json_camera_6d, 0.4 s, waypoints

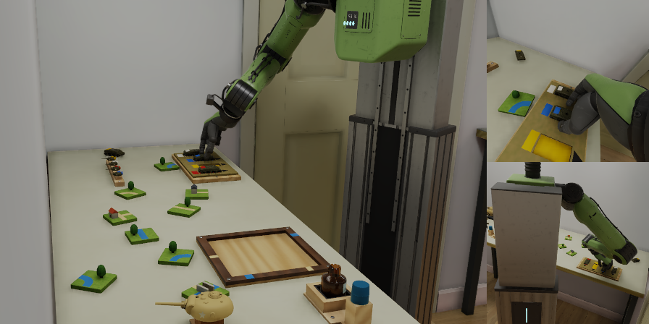R -112 -27 1666, -32 93 16, -31 -26 91, 22, tips 15 21 125, 15 72 126, 6 43 73, -10 40 65. Base. Camera 463, 3 -96 -27
{"arm": {"position": [-0.112, -0.027, 1.666], "rotation": [-0.895, -0.240, -0.375, -0.312, -0.263, 0.913], "gripper": 0.022, "thumb": [0.015, 0.021, 0.125], "index": [0.015, 0.072, 0.126], "middle": [0.006, 0.043, 0.073], "ring": [-0.010, 0.040, 0.065]}, "base": [0.000, 0.000, 0.000]}

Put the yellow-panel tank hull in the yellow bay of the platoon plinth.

{"arm": {"position": [-0.144, -0.059, 1.657], "rotation": [-0.891, -0.304, -0.338, -0.225, -0.350, 0.909], "gripper": 0.022, "thumb": [0.015, 0.021, 0.125], "index": [0.015, 0.072, 0.125], "middle": [0.006, 0.044, 0.074], "ring": [-0.010, 0.040, 0.066]}, "base": [0.000, 0.000, 0.000]}
